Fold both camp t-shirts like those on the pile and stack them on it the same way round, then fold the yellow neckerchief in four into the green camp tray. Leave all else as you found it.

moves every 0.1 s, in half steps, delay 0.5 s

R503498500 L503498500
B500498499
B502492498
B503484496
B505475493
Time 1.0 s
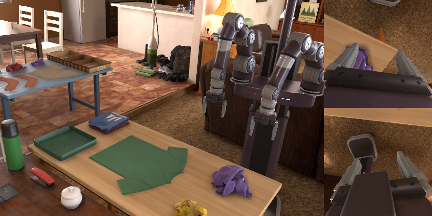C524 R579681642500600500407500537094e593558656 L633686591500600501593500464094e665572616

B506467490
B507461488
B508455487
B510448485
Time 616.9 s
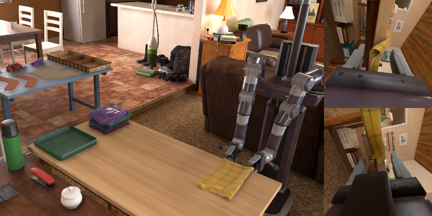C524 R598734609453500412500400500064e633668677 L624735591430500428500400500064e685670646

L496498495
R500498500
L500496500
hold
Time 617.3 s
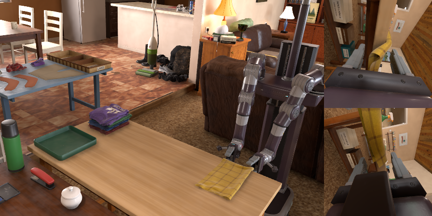C524 R596734606453500412500400500064e633669677 L622735588430500428500400500064e685671645

R501496502499500498492 L501498502500500500492
R500494500 L501496502
R500490500500498500486 L501492502501500502491
R501488502 L501490502
R501486502500500500494 L501490502500500500494
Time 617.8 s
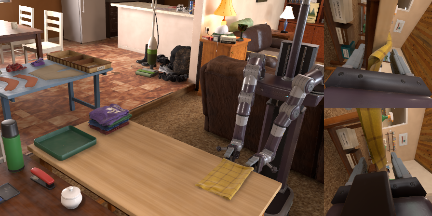C524 R595734605453500412500400500064e632670677 L621735587430500428500400500064e685672644

R502490503 L502490503
R504490505500500500494 L505490504500500500494
R506488508 L506488505
R501494502 L501494502
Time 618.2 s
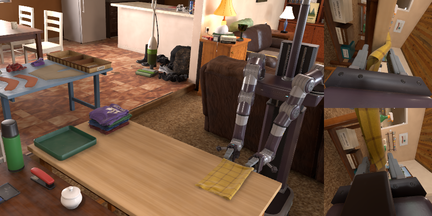C524 R595733605453500412500400500048e632669676 L621734587430500428500400500048e685671644

hold
hold
hold
hold
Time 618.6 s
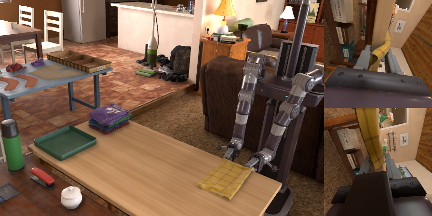C524 R595732605453501412499400499037e632666675 L621734587430501428500400499037e684669644

hold
R504494502 L504492502
R508496507497502502500 L505494504497500502500
R510496510 L508494507
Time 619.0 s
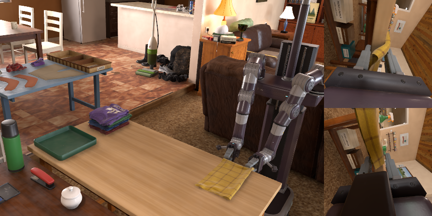C524 R595732605453501412499400499037e632667676 L621734587430501428500400499037e684670644

R512496513 L509492508
R501496502 L502496503500500500497
L502496503500500500506
R500498500 L502494503498500501490
L504494502498500501490
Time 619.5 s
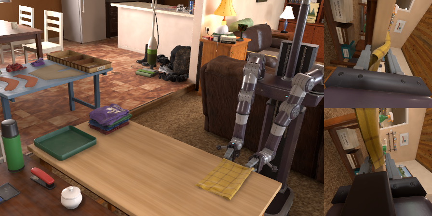C524 R595732605453500412500400500036e632667676 L621734587430500428500400500037e684670644

L504488502498500501506
hold
L502490503497500502515
L505492504497498502500
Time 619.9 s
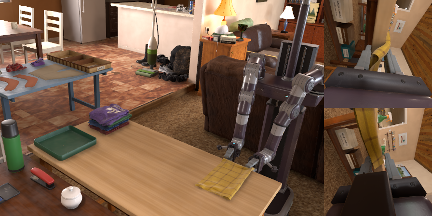C524 R596732605453500412500400501036e632667676 L621735587430501428499400499030e685671644

L504496502
R500500500502500499500 L500498500498500501500
R501500502
R502498503 L504498505
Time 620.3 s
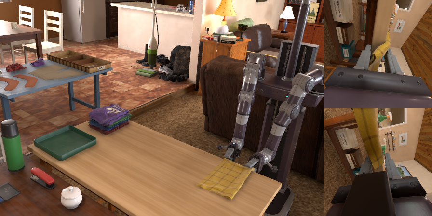C524 R596732605453499412500400501036e632667676 L621734587430501428500400499037e684670644

L507496510
R502498503 L508498511
R502498503 L507498510
L505498506
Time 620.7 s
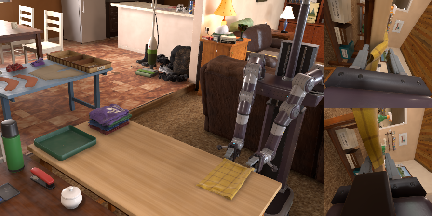C524 R596732605453500412500400500036e632667676 L621733587431499428501400501046e685670644

hold
hold
hold
L503496500500500500496
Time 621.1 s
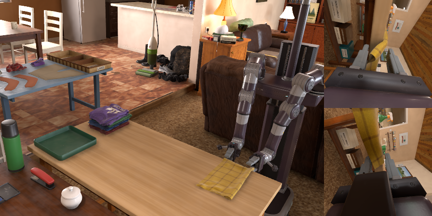C524 R596732606453500412499400500036e632667676 L622733589431499428501400501046e684670645

R502496503 L502496499
R502494503500498503497 L499496498500500497492
R504492505 L500494500
R504492505500500500497 L501490502502500499495
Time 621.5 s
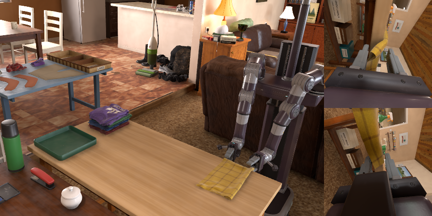C524 R596732606453500412499400500036e632667676 L623733589431498428501400501046e684670645

R504490505 L502488503
R504488505500500500496 L501486502500500500494
R504488505 L501488502
R502488503498500501494 L502490503500500500494
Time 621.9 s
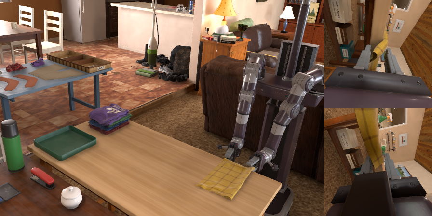C524 R596732606453500412501400500033e632667676 L622732589431499428500400501037e684669644

R502490503 L502490503
R500490500500500500497 L500492500498500501497
R500494497 L498494497
R496496495 L499498496
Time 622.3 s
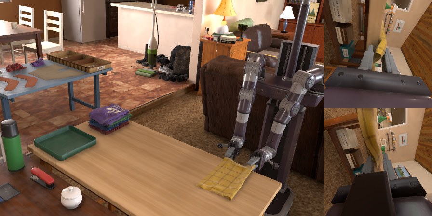C524 R597730607453500412500400500027e632664675 L623730589430500428500400500026e683665644

R496498495 L499500496500500500497
R496498495 L499500498
hold
R500498500500500500497 L500498500
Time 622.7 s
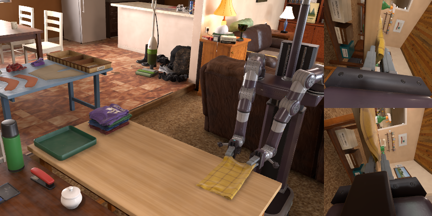C524 R597728607453500412500400500018e632662674 L623729589430500428500400501017e683665644

hold
hold
hold
hold
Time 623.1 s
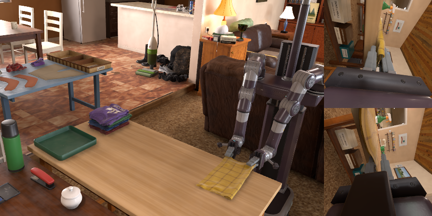C524 R596728606453500412500400500018e631663674 L622729588430500428500400501014e683665643

R501500502500500500486 L501500502500500500493
R501502502 L501500502500500500493
L501500502
hold
hold
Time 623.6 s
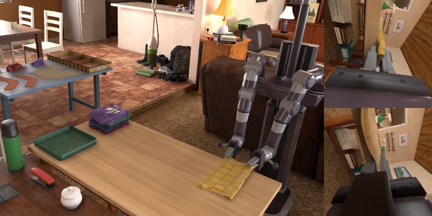C524 R596728606453500412500400500015e631663674 L622729588430500428500400500014e683665643

R502498499498500501500
R501498502
hold
hold
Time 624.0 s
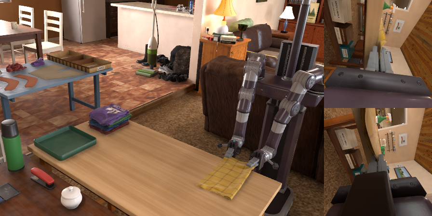C524 R596729606453500412500400500006e631663674 L622730588430500428500400500007e683666643

hold
hold
hold
hold
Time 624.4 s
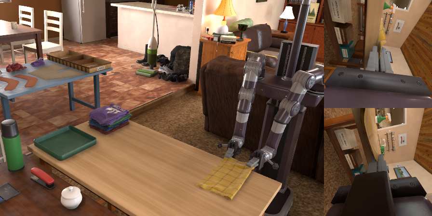C524 R596729606453499412501400500006e632664675 L622730588430500428500400500007e683666643

hold
hold
hold
hold
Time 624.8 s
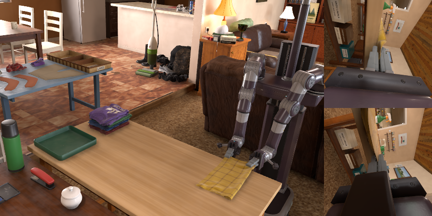C524 R596729606453500412500400500006e632663675 L622730588430500428500400500007e683666643

hold
hold
hold
hold
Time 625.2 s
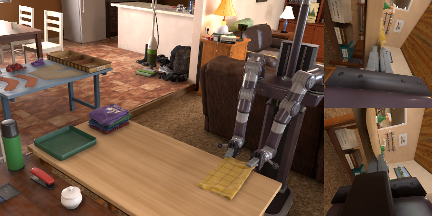C524 R596729606453499412501400500006e632664675 L622730588430500428500400500007e683666643

hold
hold
hold
hold
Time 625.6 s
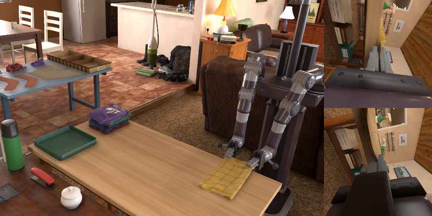C524 R596729606453499412501400500006e632663675 L622730588430500428500400500007e683666643

hold
hold
hold
hold
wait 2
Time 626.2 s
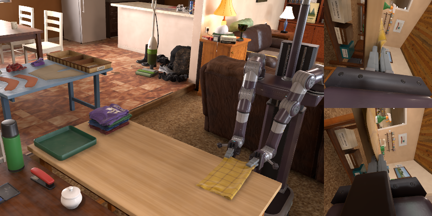C524 R596729606453499412501400500006e632664675 L622730588430500428500400500007e683666643

hold
hold
hold
hold
hold
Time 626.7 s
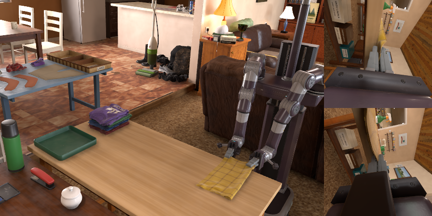C524 R596729606453500412501400500006e632663675 L622730588430500428500400500007e683666643

hold
hold
hold
hold
hold
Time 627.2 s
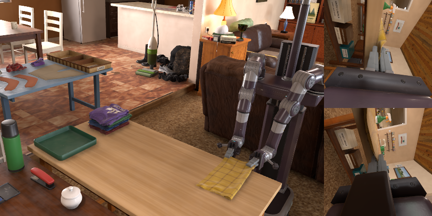C524 R596729606453500412501400500006e632664675 L622730588430500428500400500007e683666643

hold
hold
hold
hold
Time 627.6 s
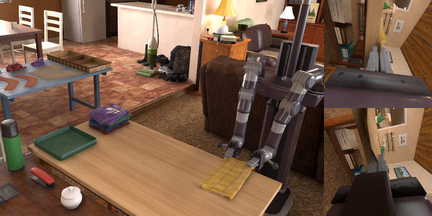C524 R596729606453499412501400500006e632664675 L622730588430500428500400500007e683666643

hold
R501496502 L501496502
R500494500 L501494502
R500490500 L501490502
R501486502 L500486500502500499500
R501482502500500497500 L500482500503502500500
R501478502 L501478502503504500500
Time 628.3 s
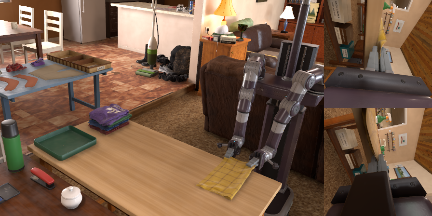C524 R596729606453500412500400500006e632663674 L622730588430500428500400500007e683666643

R502474499503498498500 L501474502503504498500
R502472499 L502470499503504498500
R499468498503498498500 L500468500503504498500
R499466498505498496500 L500466497505504496500
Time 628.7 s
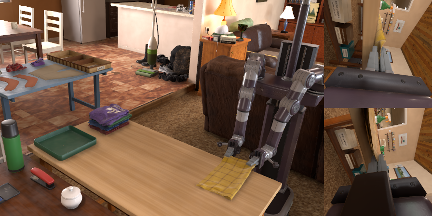C524 R596726606453501412499400500006e631660674 L622727588430501429500400499007e683662643

R499462498505498496500 L500462497505506496500
R499460496506498495500 L500460497506506498500
R498458494505498494500 L499458496506504498500
R498454494505498494500 L498456494506504495500
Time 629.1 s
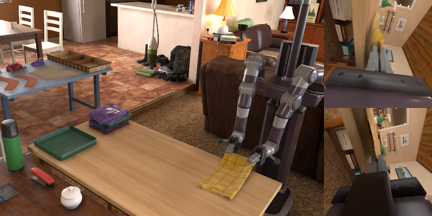C524 R596721606454503411498400498006e630655672 L622722588428504431498400497007e682656641

R498454494506498495500 L498454494506504495500
R497450492506498495500 L500452493506504495500
R496450491506498495500 L498448491506504495500
R496448491508498494500 L498448491506502495500
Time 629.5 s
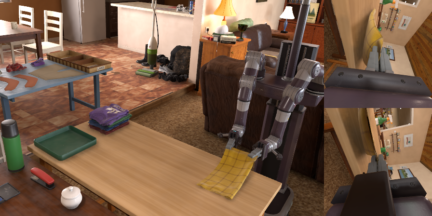C524 R596713605456509411494400493006e629643670 L622714587426508434495400492007e682645638

R496448491508498494500 L497446490506500495500
R496448491506500495500 L497446490506498495500
R496446491506500495500 L497446490508498494500
R496446491508500494500 L497444490508498494500
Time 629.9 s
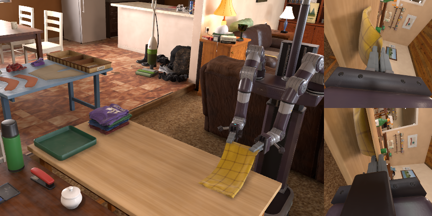C524 R595703604457515411490401488006e627630670 L621705586424515437491401487007e683632636

R494444489508500494500 L498442487506498495500
R493442488506500495500 L498442487506498495500
R495444486505500496500 L498444487506498495500
R496444488505500496500 L498444487504498495500
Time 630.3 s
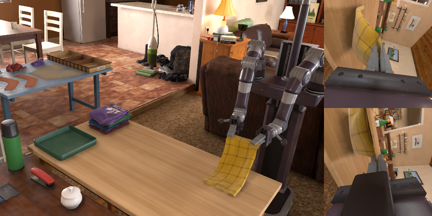C524 R594692601459521411487402483006e627616671 L621693583425521437487402482007e684619636

R494444489506500495500 L498444487504500495500
R494444489505500496500 L496442488505500496500
R494444489505500496500 L499444488505498496500
R494446489 L499444488503498498500
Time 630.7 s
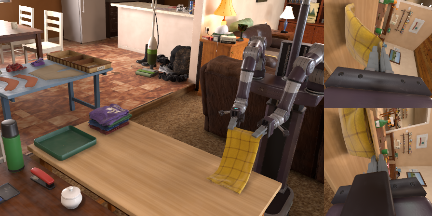C524 R593680599460528413483404478006e628603673 L620681581427527438484404477007e686605637

R494446489503500498500 L497446490502498499500
R494448489 L496448488502498499500
R494450489502500499500 L498450487
R494450489 L498450487
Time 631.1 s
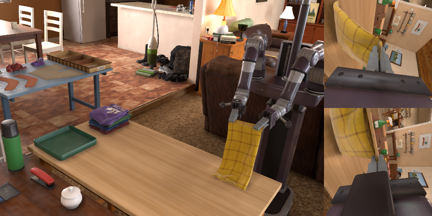C524 R592668596461532414480405474006e630592677 L619669578428532438481406473007e689595639

R494452489 L499452488499498498500
R494454489 L500452490
R496456491 L498456491
R496458491 L497458490
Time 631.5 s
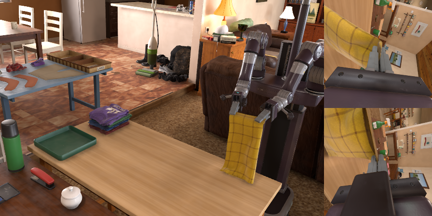C524 R591656593461535414479406472006e632582681 L618657575429534438480406471007e693585641

R496462491 L498462491
R497464492 L498464491
R497466492 L500466493500498500500
R496468495 L501470494
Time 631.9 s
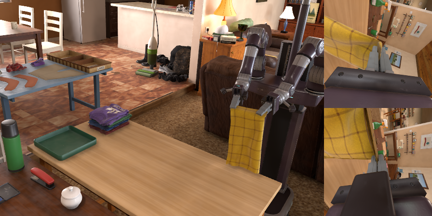C524 R590646590461535414479406472006e633577683 L617647573430534437479406472007e695580643

R498474497 L501472494
R496476495 L500476493
R498482497 L499480496
R498484497 L500484497
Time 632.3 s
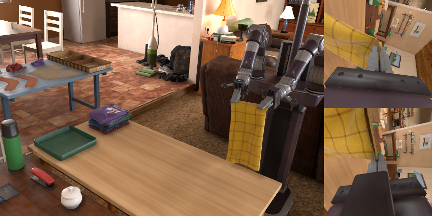C524 R589639588461535414479406472006e634574685 L616640571431535437479406471007e697577644

R499488498 L500488497
R500492500 L502492499
hold
hold
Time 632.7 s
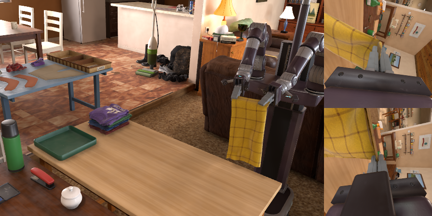C524 R589635587462535414479406472006e635573686 L616636569431535437479406471007e698575644

hold
R500498503
hold
hold
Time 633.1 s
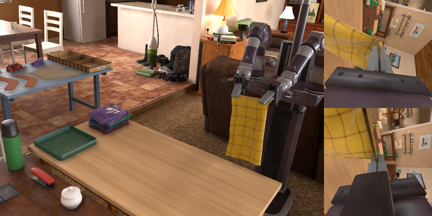C524 R589633587462535415478407472006e635572686 L616634569431535437479406471007e698574645

hold
hold
hold
hold
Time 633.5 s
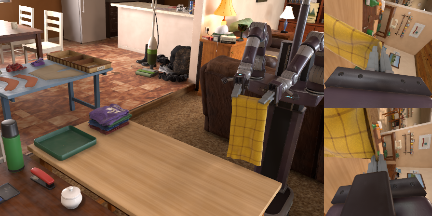C524 R589633587462535415478407472006e635572687 L616634569431535437479406471007e698574645

hold
hold
hold
hold
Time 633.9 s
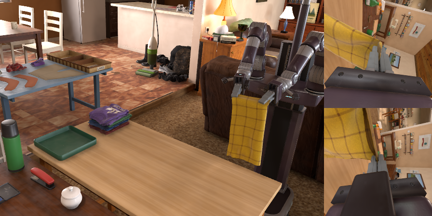C524 R589633587462535415478407472006e635572687 L616634569431535437479406471007e698574645

hold
hold
hold
hold
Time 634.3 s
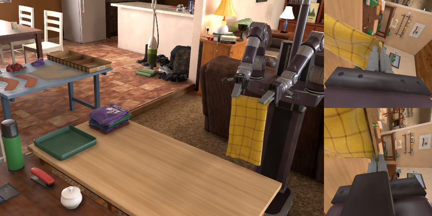C524 R589632587461534414479406472006e635572687 L616634569431535437479406471007e698574645

hold
hold
hold
hold
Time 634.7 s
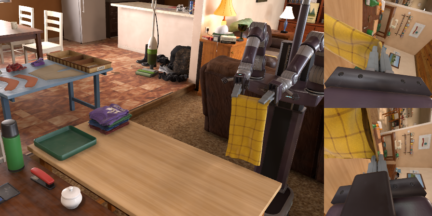C524 R589632587461535414479406472006e635572687 L616634569431535437479406471007e698574645

hold
hold
hold
hold
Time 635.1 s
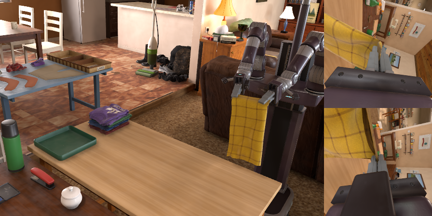C524 R589633587461535415478407472006e635572687 L616634569431535437479406471007e698574645

hold
hold
hold
hold
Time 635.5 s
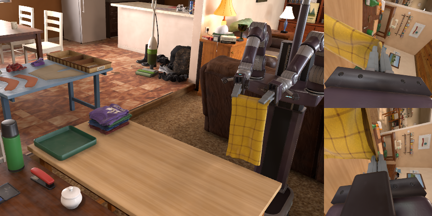C524 R589633587461535414478407472006e635572687 L616634569431535437479406471007e698574645

hold
hold
hold
hold
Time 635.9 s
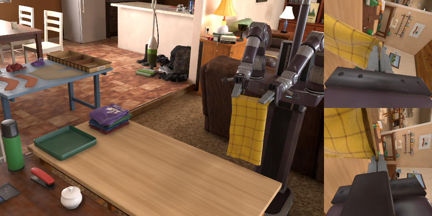C524 R589632587462535415478407472006e635572687 L616634569431535437479406471007e698574645

hold
hold
hold
hold
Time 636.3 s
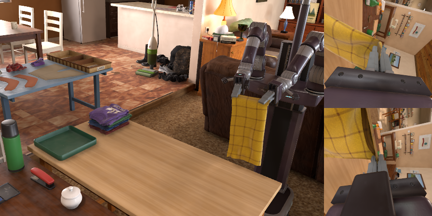C524 R589633587462535415478407471006e635572687 L616634569431535437479406471007e698574645

hold
hold
hold
hold
